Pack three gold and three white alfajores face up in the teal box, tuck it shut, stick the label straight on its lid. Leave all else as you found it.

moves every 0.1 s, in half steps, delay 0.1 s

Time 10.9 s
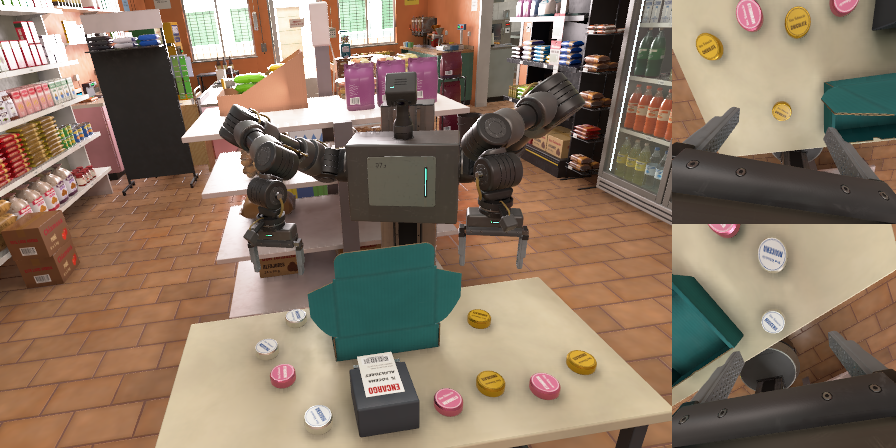C525 R452645491500600500403500523110e430562548 L576632462500600500403500523110e621553506

hold
R500498500 L500498500
R500492500e500492500 L500492500e500492500
R500486500e500486500 L500484500e500484500
R500478500e500478500 L501478501e500478500
R501472501e500472500 L501472501e501472499
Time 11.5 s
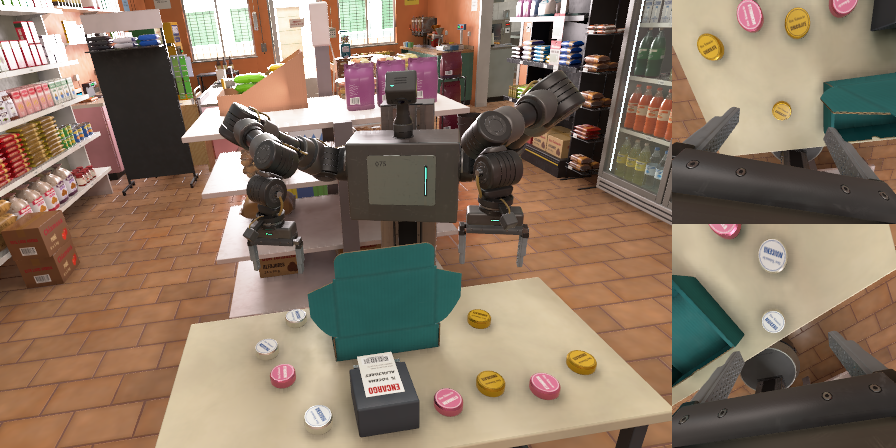C525 R452643491500600500403500523110e430560548 L576630461500600500403500523110e621551506

R500464500e500464500 L500466500e501466499
R500460500e500460500 L500460500e500460500
R500454500e501456501 L500452500e499456501
R499448501e501454501 L499446501e497452503
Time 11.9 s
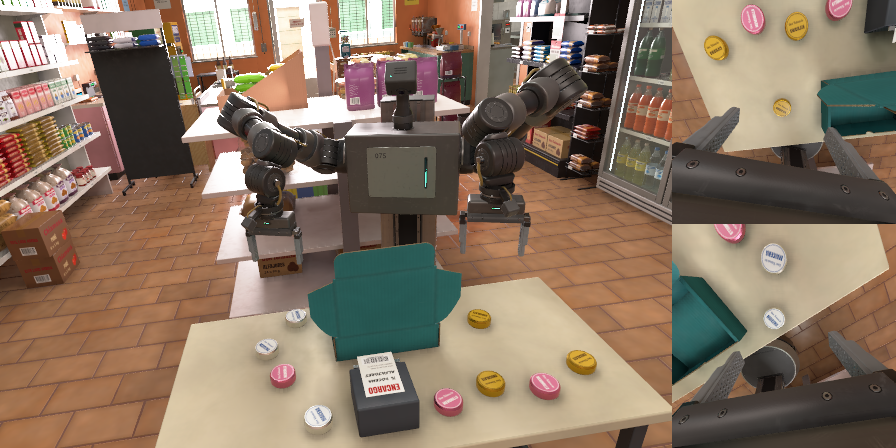C525 R452636491500600500403500523110e430553548 L577623462500600500403500523110e621544506

R499450501e501454501 L499450501e497454503
R501456501e500458500 L500458500e500458500
R501458501e500458500 L500458500e500458500
R500458500e500458500 L500458500e500458500
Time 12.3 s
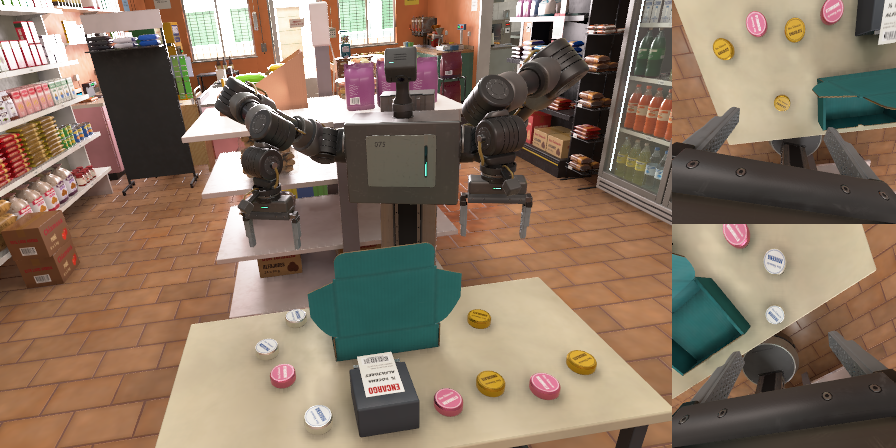C525 R452625491500600500403500523110e430543549 L576612462500600500403500523110e620534507

R500456500e500458500 L500456500e500458500
R500460500e500460500 L501460501e501460499
R500458500e500458500 L500458500e500458500
R500456500e500458500 L500458500e500458500
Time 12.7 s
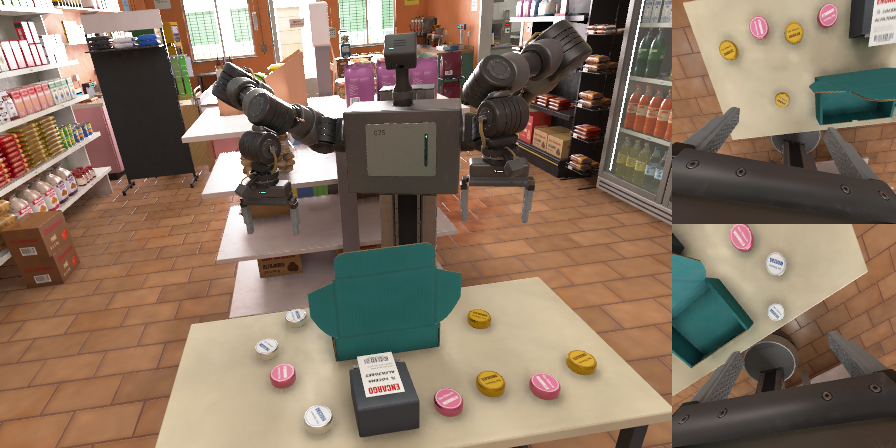C525 R452616491500600500403500523110e430534549 L576603462500600500403500523110e620525507

R500458500e500458500 L500458500e500458500
R500462500e500460500 L500460500e500460500
R500462500e500460500 L500462500e500460500
R500456500e500458500 L500458500e500458500
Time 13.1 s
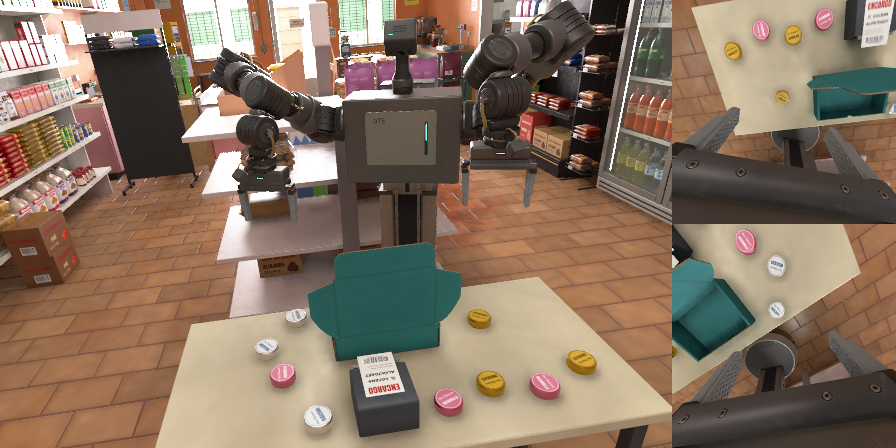C525 R452607491500600500403500523110e430525549 L576594462500600500403500523110e620516507

R500456500e500458500 L500456500e500458500
R501460501e500460500 L501458501e500458500
R501462501e500460500 L500460503e500460500
R500460500e500460500 L500460500e500460500
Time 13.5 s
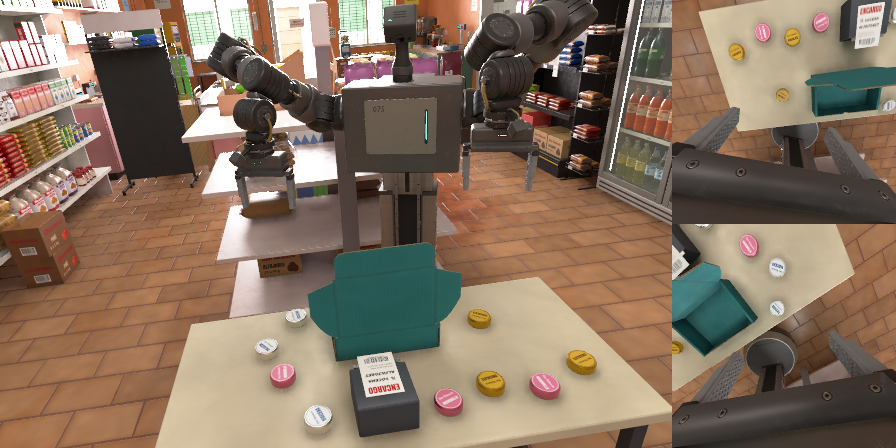C525 R452598491500600500403500523110e430516549 L576585462500600500403500523110e620507507

R500460500e500460500 L500462500e501460499
R500458500e500458500 L500458500e500458500
R500458500e500458500 L500458500e500458500
R500456500e500458500 L500458500e500458500
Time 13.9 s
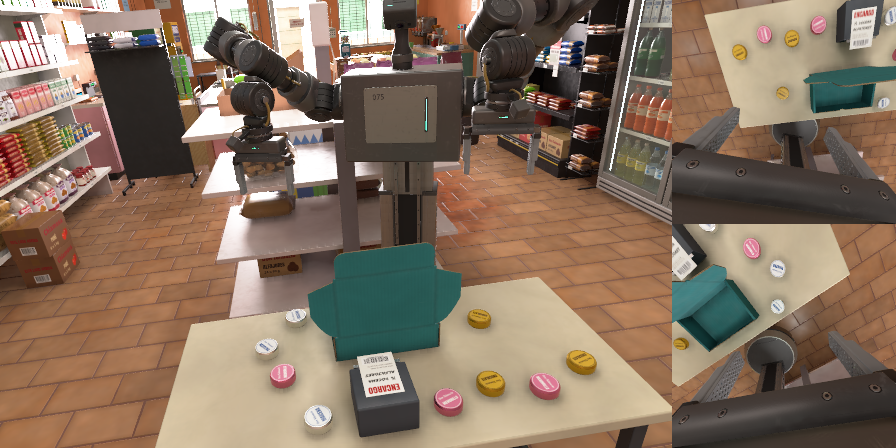C525 R452589491500600500403500523110e430507549 L576576462500600500403500523110e620498507

R500456500e500458500 L500456500e500458500
R500460500e500460500 L500460500e500460500
R500460500e500460500 L499460501e500460500
R500460503e500460500 L500460500e500460500
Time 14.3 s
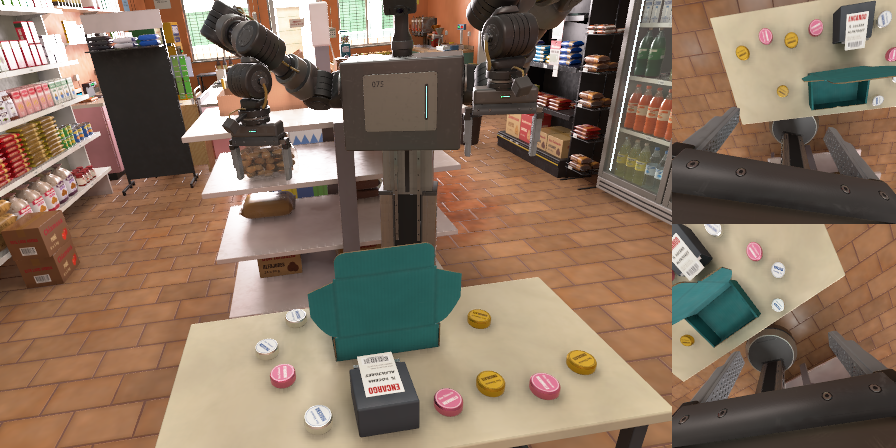C525 R452580491500600500403500523110e430498549 L576567462500600500403500523110e620489507

R501460501e499460501 L500460500e500460500
R500460500e500460500 L501460501e500460500
R500458500e500458500 L501458501e500460500
R500460500e500460500 L500460500e500460500
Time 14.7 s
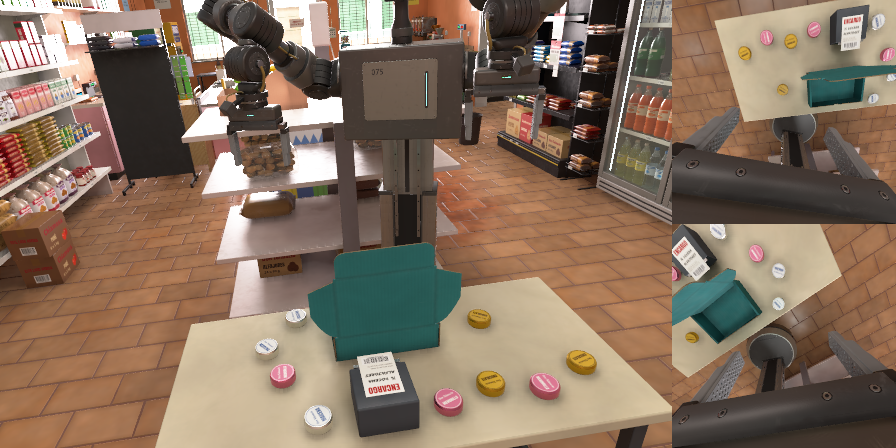C525 R452571491500600500403500523110e430490549 L576558462500600500403500523110e620480507

R500462500e500460500 L500462500e500460500
R500460500e500460500 L500460500e500460500
R500460500e500460500 L500458500e500460500
R500460500e499460499 L499460501e501460499
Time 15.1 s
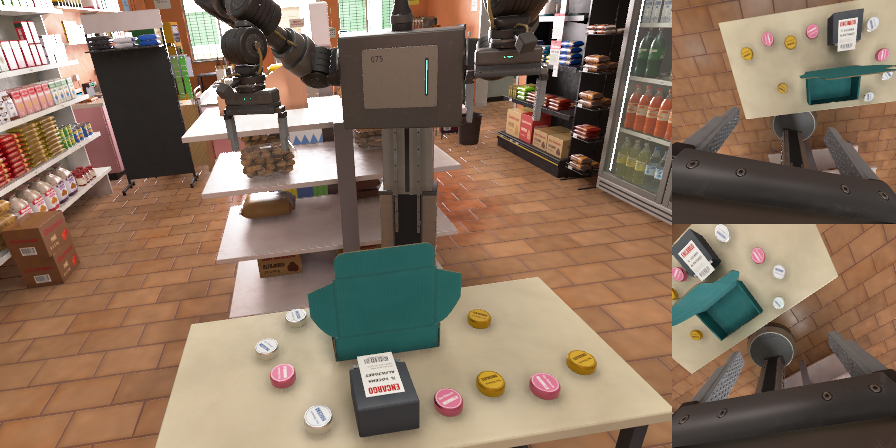C525 R452563491500600500403500523110e430481549 L576550461500600500403500523110e620471507

R499464501e497462497 L499466501e503460497
R499472501e496466499 L501472501e504466496
R500480500e499476499 L501480501e503476497
R500486500e500486500 L500486500e500486500
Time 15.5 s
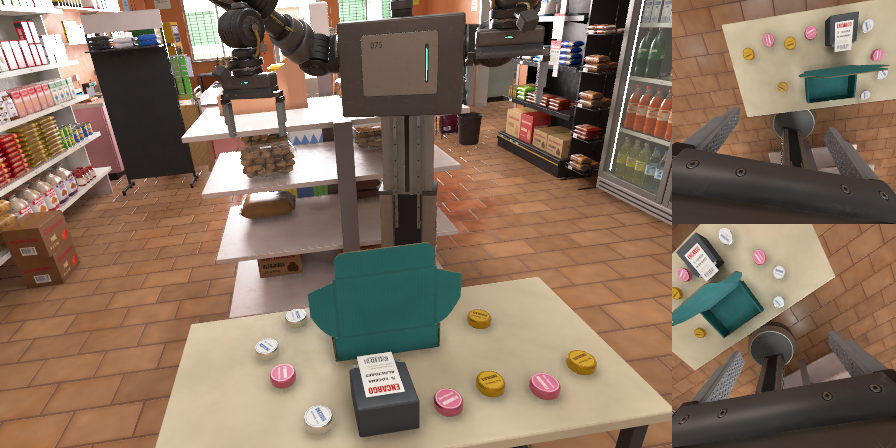C525 R452555491500600500403500523110e430473548 L576542462500600500403500523110e621463506

hold
hold
hold
R501498501
hold
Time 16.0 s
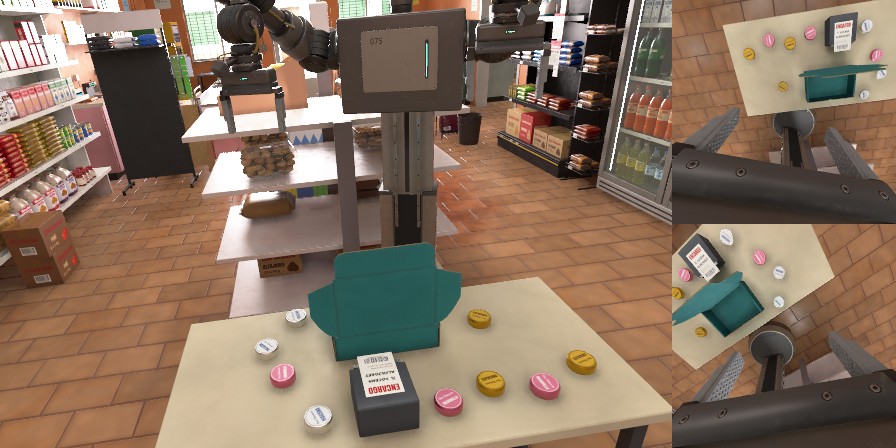C525 R452554491500600500403500523110e430471548 L576540462500600500403500523110e621461506

hold
B500500494
B500500483
B500500467
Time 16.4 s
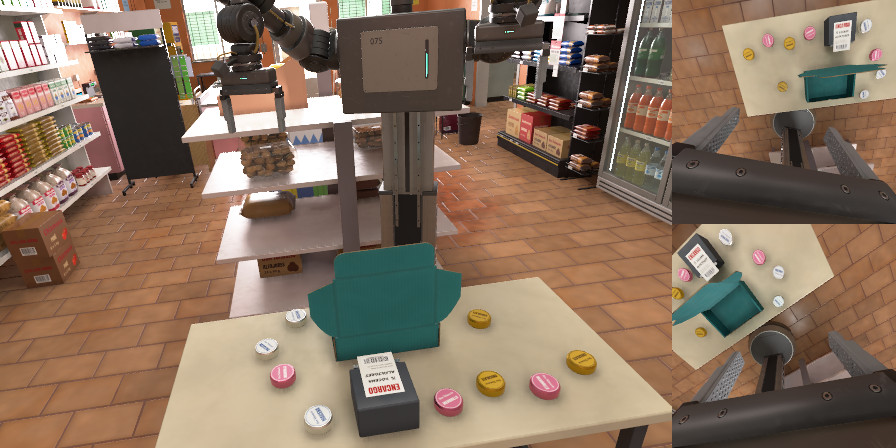C525 R451553492500600500403500524110e429471549 L575540461500600500403500524110e620461506

R493500502 L494498500 B500500454
L490496502 B500500443
R493500505 B500500435
R496500504 B500500430
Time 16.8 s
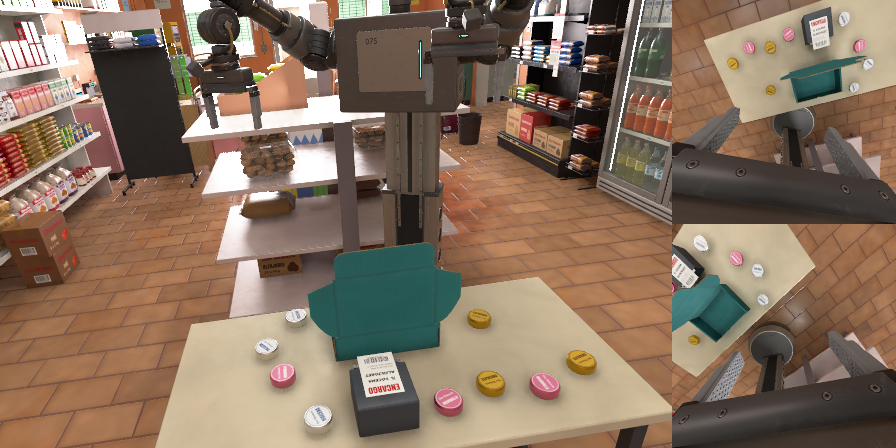C525 R434554508500600500408500538110e422471565 L552540459500600500408500538110e606461498

L501500501 B500500426
B500500427
B500500432
B500500438
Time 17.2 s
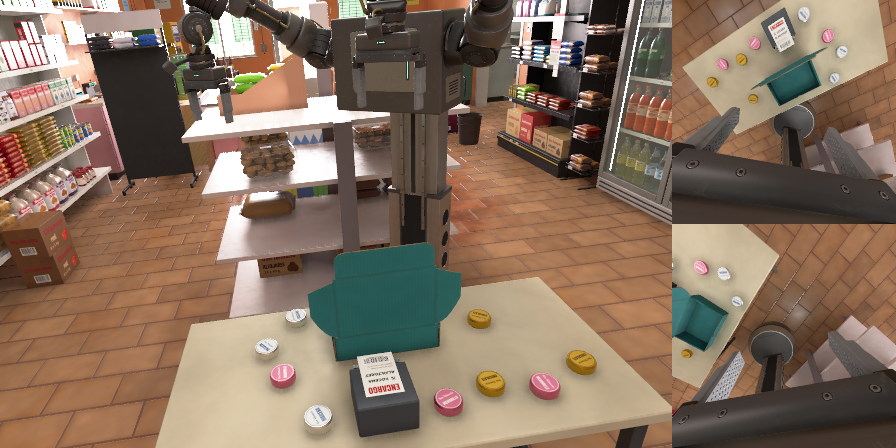C525 R414554537500600500418500558110e415471594 L518540462500600500418500558110e580461488

B500500449
B500500460
R506498497 B500500473
L507500498 B500500488
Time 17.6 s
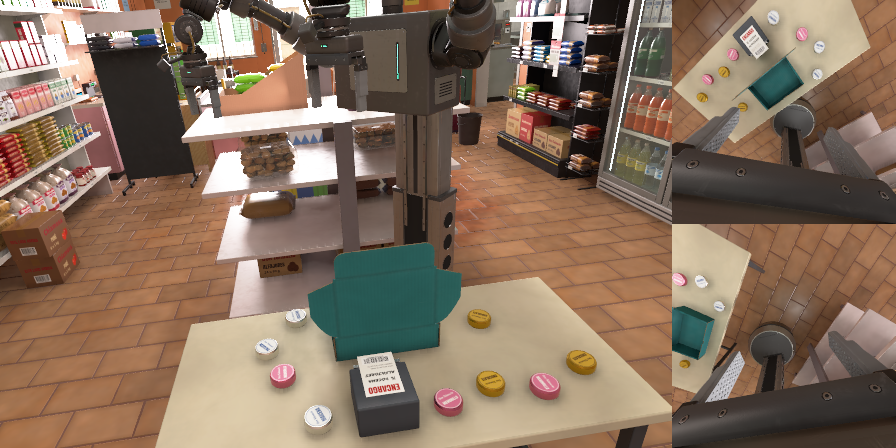C525 R404554558500600500428500569110e414471616 L497540469500600500428500569110e559461485

R505498494 L508500497 B505500498
B515500501
B527500501
B538500501
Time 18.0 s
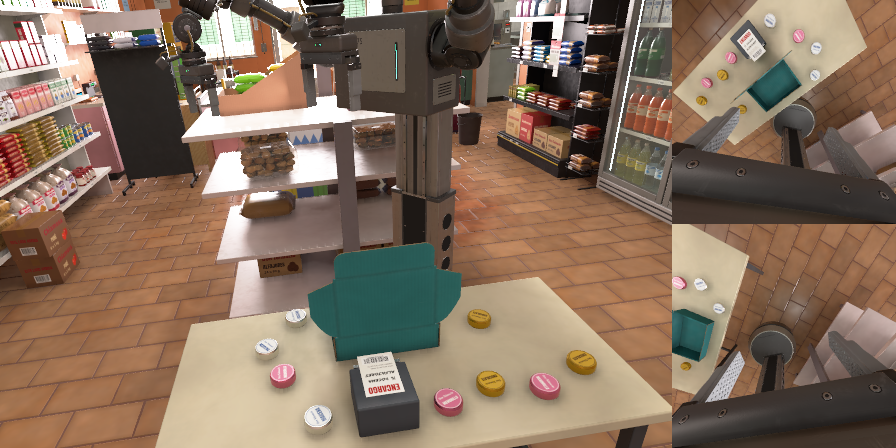C525 R403553556500600500428500570110e412471617 L495540467500600500428500570110e555461483

B547500501
B553500500
B558500500
B558500501
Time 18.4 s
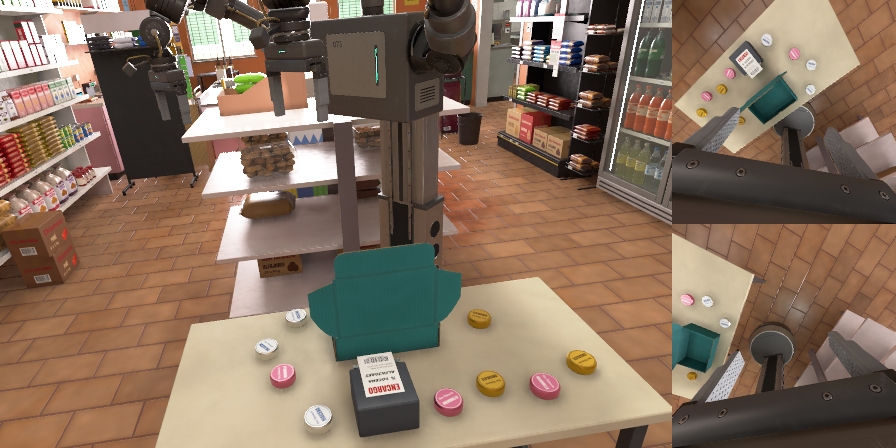C525 R386554540500600500428500570110e399471603 L478540451500600500428500570110e542461469

B557500501
B551500501
B545500500
B535500500
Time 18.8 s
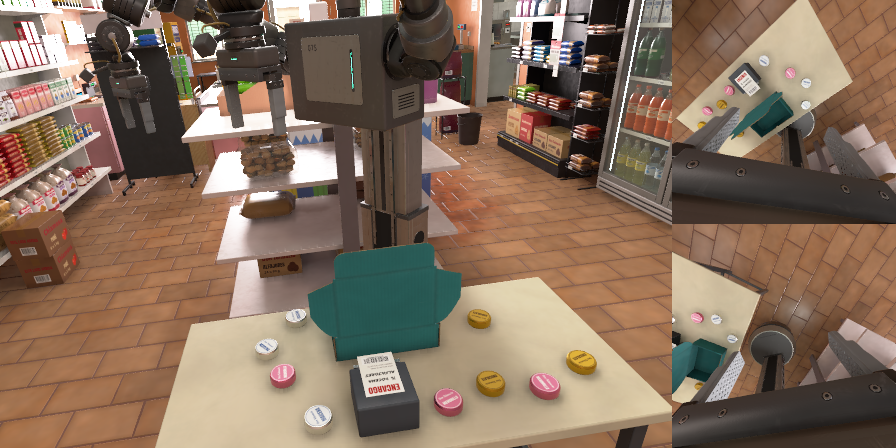C525 R370554522500600500428500569110e382471585 L462541433500600500428500570110e525461451

B524500500
B512500500
B503500504
B499500512
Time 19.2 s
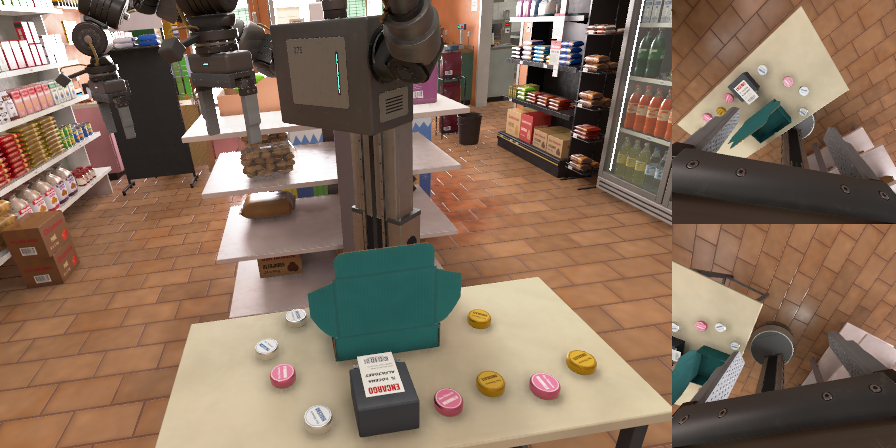C525 R363554515501600501428500569110e374471576 L455541426500600500428500570110e517461443

B499500523
R503500494 L503500497 B500500534
B500500545
L501504490 B500500553
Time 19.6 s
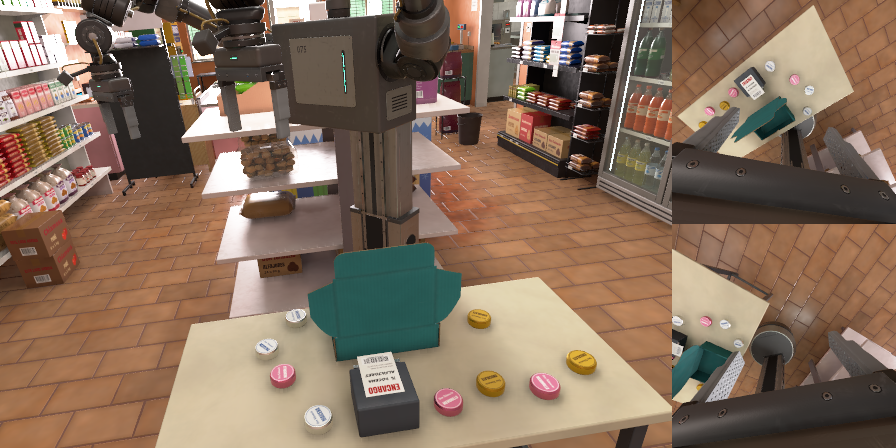C525 R369553505500600500423500563110e374471568 L468540424500600500423500564110e525461444

B500500561
R506496503 B500500567
L506496505 B500500573
B500500577
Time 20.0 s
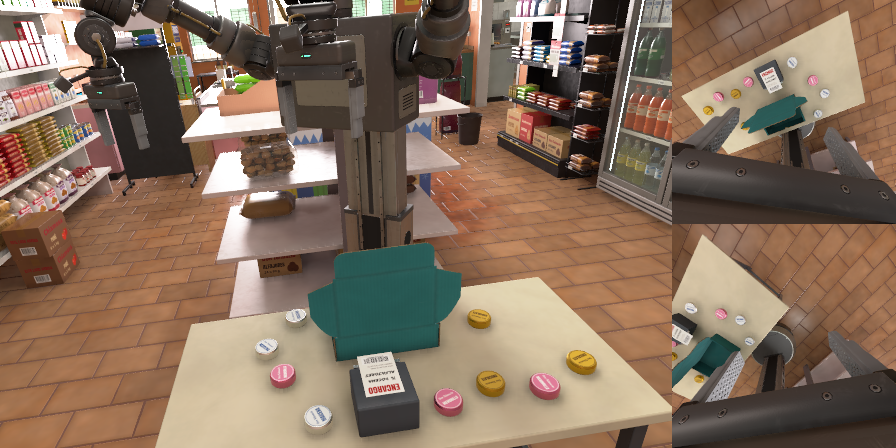C525 R384554479500600500412500548110e377471543 L497540418500600500412500548110e548461449

R501500499 L503500500 B500500578
B500500577
B500500577
B500500575
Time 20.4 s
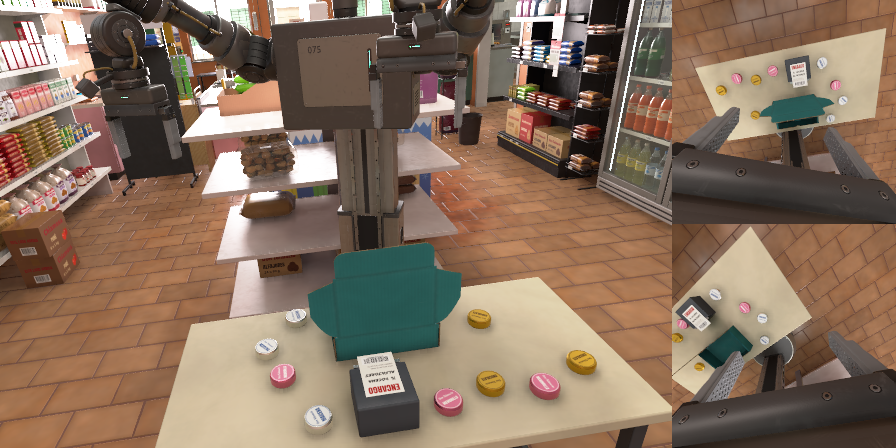C525 R409554451500600500403500526110e387471513 L533540419500600500403500526110e576461461

B500500570
B500500564
B500500557
R496500502 L496500499 B500500549
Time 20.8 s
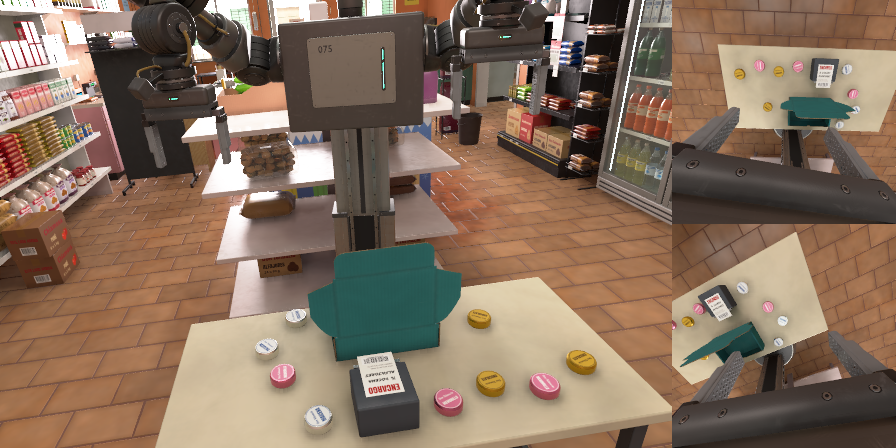C525 R436553434500600500400500505110e402471488 L564540428500600500400500505110e597461478

B500500540
B500500529
R496500502 L496498502 B500500519
L494498500 B500500508
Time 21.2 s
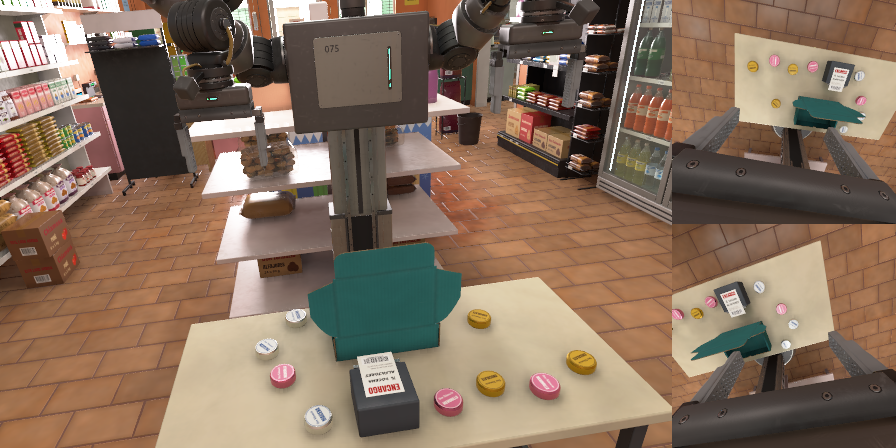C525 R452553426500600500400500494110e413471475 L579540434500600500400500494110e608461490

R494500500
hold
R497500500
hold
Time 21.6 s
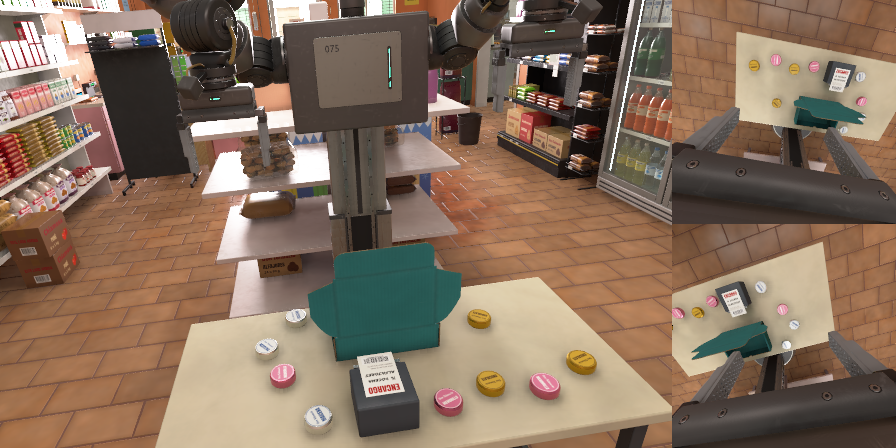C525 R452554426500600500400500493110e414471474 L580540435500600500400500493110e609461491

hold
hold
L499502499500502500500
L491506495499504501500
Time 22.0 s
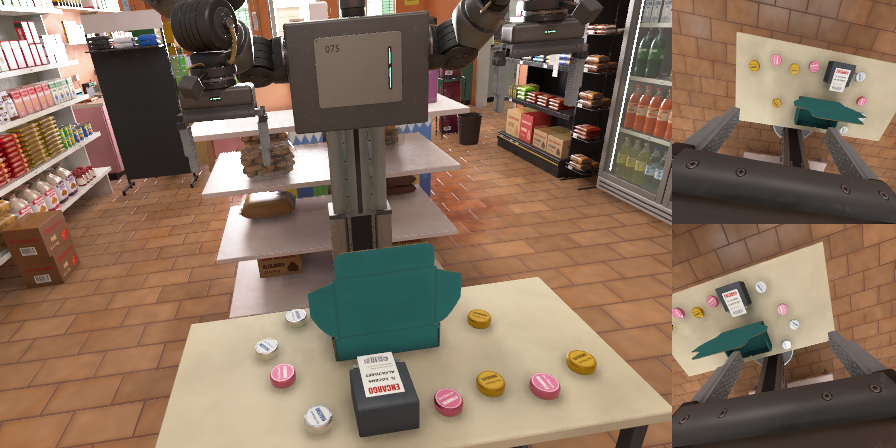C525 R452553426500600500400500493110e414471474 L580540435500600500400500493110e609461491

L482514487497510503500
L476524479494516503500e500526479
L469534472493520505500e501538469
L460542467492524506500e500544465
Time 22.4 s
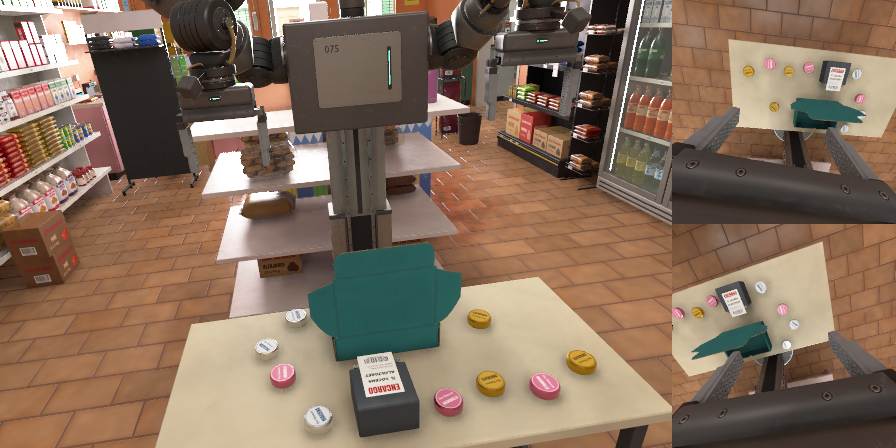C525 R452553426500600500400500493110e414471474 L575544431498600497400498502110e608464488

L451548461490528508500e497552462
L444552458488530511500e499562459
L437558457486532512500e501572457
L433562455485532514500e499580459
